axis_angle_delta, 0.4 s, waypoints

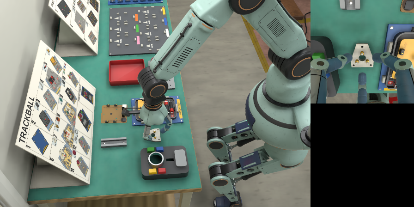R 415 172 35, -1 0 -100, -38 -92 1, 46, tips 0 -31 147, 27 16 147, -27 16 147. Base. Camera 385 809 972, 3 -63 -78, -100 -5 1

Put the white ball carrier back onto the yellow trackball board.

position: 0.0 0.0 -1.7; rotation: 0.27 -0.93 0.27 0.1; gripper: 4.6; thumb: 0.0 0.0 0.0; index: 0.0 0.0 0.0; middle: 0.0 0.0 0.0
